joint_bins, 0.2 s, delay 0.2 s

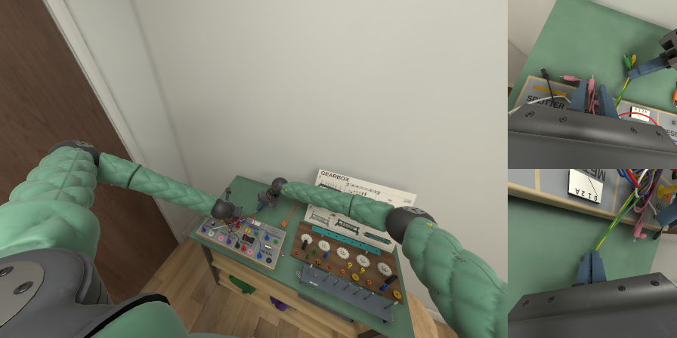R joints 66 10 -99 74 -84 53 -144, 728 229 31, -21 45 -87, -29 82 50, 3. L joints 76 63 -121 122 8 -55 -81, 653 335 82, 66 1 -75, 1 -100 -1, 23. Torso joints 897. Camera 144 38 827, 72 28 -63, 36 -93 0

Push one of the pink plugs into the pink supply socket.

128 128 128 128 128 128 128 0 128 128 128 128 128 128 128 53 128
